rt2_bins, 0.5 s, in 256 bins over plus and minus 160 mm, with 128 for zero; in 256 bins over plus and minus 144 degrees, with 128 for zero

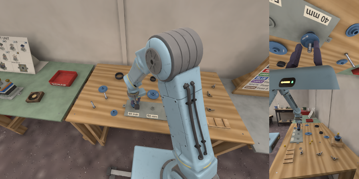R 415 253 65, -1 0 -100, -55 84 1, 35. Base. Camera 17 194 652, 65 8 -76, 12 -99 0

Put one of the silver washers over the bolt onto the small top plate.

0 129 126 144 128 128 128 145 128 128 128
